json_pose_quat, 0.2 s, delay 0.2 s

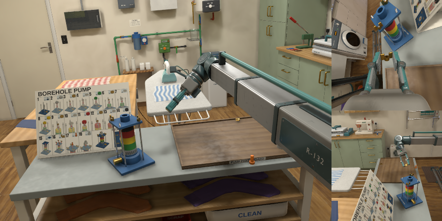R 826 278 210, -27 74 -62, 90 -3 -43, 30. Camera -205 356 581, 94 -5 -35, -9 -99 -8
{"arm": {"position": [0.826, 0.278, 0.210], "rotation": [0.414, -0.705, -0.560, -0.139], "gripper": 0.030}}

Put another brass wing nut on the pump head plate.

{"arm": {"position": [0.851, 0.382, 0.227], "rotation": [0.548, -0.499, -0.591, -0.319], "gripper": 0.022}}
